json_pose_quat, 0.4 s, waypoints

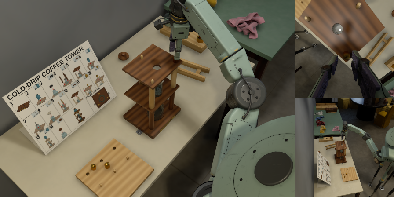R 772 -183 378, 1 0 -100, 93 -35 1, 33. Base. Camera 60 273 1156, 56 -27 -78, -43 -90 0
{"arm": {"position": [0.772, -0.183, 0.378], "rotation": [0.002, 0.823, 0.568, 0.005], "gripper": 0.033}, "base": [0.000, 0.000, 0.000]}

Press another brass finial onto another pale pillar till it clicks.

{"arm": {"position": [0.711, -0.125, 0.393], "rotation": [-0.001, 0.811, 0.585, 0.003]}}
